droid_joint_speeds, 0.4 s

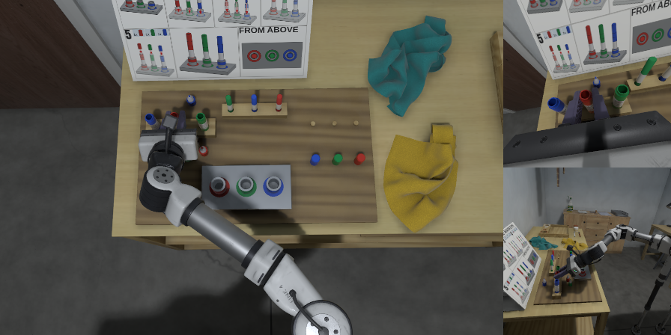R joints 55 90 -93 108 -141 59 69, 901 -9 92, 81 -1 -58, -1 -100 0, 19. Torso joints 544. Base. Camera 573 -183 1001, 23 1 -97, -3 -100 -2

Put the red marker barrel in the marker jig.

[0.18, 0.17, 0.19, 0.23, 0.21, 0.17, 0.02, 1.00, -0.004, 0.000, 0.000, 0.000]
